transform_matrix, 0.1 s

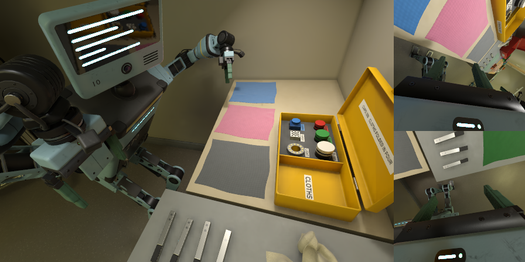R 359 -345 1112, 0 0 -100, 0 -100 0, 110. L 443 405 965, 18 -65 -74, 37 -66 66, 64. Base. Camera 675 -483 1397, -37 68 -63, 92 35 -16
right matrix: 1.000 0.000 0.002 0.359 0.000 -1.000 0.000 -0.345 0.002 0.000 -1.000 1.112; gripper: 0.110
left matrix: 0.913 0.368 0.176 0.443 0.389 -0.657 -0.645 0.405 -0.121 0.658 -0.743 0.965; gripper: 0.064
base: 0.000 0.000 0.000

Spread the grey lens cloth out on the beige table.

right matrix: 1.000 0.000 0.001 0.359 0.000 -1.000 0.000 -0.345 0.001 0.000 -1.000 1.111
left matrix: 0.972 0.192 0.132 0.452 0.228 -0.668 -0.709 0.375 -0.048 0.719 -0.693 0.963
